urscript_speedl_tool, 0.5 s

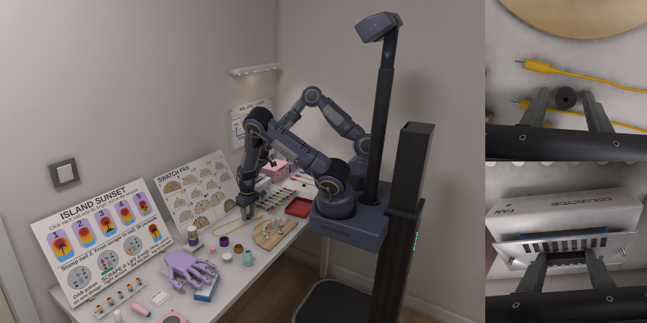R 37 704 1523, -29 93 22, -61 0 -79, 49. L -1 779 1243, 0 100 0, -69 0 -73, 44. Base. Camera 1595, -1 37 93, 100 3 0

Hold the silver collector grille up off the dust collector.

speedl(in_tool([-0.008, -0.001, -0.025, 0.00, 0.00, 0.00]), a=5) # right
rq_move(165) # right
speedl(in_tool([-0.001, -0.001, -0.034, 0.00, 0.00, 0.00]), a=5) # left
rq_move(152) # left
set_base([0.000, 0.000, 0.000])
